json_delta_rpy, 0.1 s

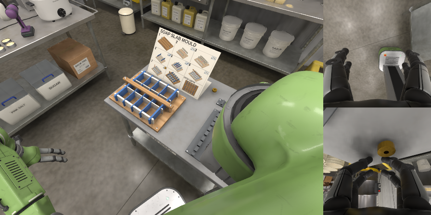R 192 -856 18, -11 -60 -79, 98 -18 0, 19, tips 18 -17 147, 18 17 146, -18 17 146, -18 -17 146. L 477 267 128, 0 0 -100, 0 -100 0, 126, tips 18 74 147, 18 -74 147, -18 -74 147, -18 74 147. Base. Head -33 55. Camera 92 -41 763, 48 -31 -82, -55 -84 0

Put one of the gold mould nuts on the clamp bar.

{"right": {"position": {"x": 0.7, "y": 0.8, "z": 7.4}, "rotation": {"roll": 1.1, "pitch": -0.1, "yaw": 0.0}, "grip": 0.21, "thumb": {"thumb_x": 0.0, "thumb_y": -4.5, "thumb_z": -0.7}, "index": {"index_x": 0.0, "index_y": 3.9, "index_z": -0.1}, "middle": {"middle_x": 0.0, "middle_y": 3.8, "middle_z": -0.1}, "ring": {"ring_x": 0.0, "ring_y": -3.8, "ring_z": -0.1}}}
